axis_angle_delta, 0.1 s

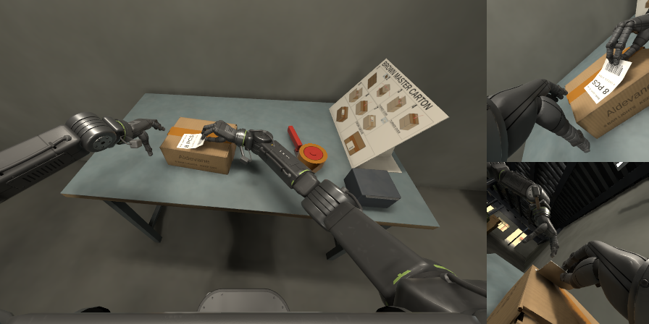R 609 137 138, 18 84 -50, 11 49 86, 0, tips 12 35 104, 19 44 105, 5 45 105, -8 36 47, -18 35 43. L 572 292 159, 22 -11 -97, -95 18 -24, 81, tips 13 11 103, 18 -89 104, 3 -90 106, -11 -90 102, -23 -88 85. Base. Head 0 50. Camera 131 2 574, 64 0 -77, 0 -100 0

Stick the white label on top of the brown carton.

right position: -0.1 -0.3 -1.0; rotation: -0.80 0.52 0.29 0.1; thumb: 0.2 0.7 -0.2; index: -0.1 -0.6 -0.3; middle: 0.1 -0.4 -0.2; ring: 0.0 -0.1 0.0; little: 0.1 -0.1 0.1
left position: 0.1 -4.6 -2.0; thumb: 0.0 0.0 0.0; index: 0.0 0.0 0.0; ring: 0.0 -0.1 0.0; little: 0.0 0.0 0.0
base: 0.0 0.0 0.0
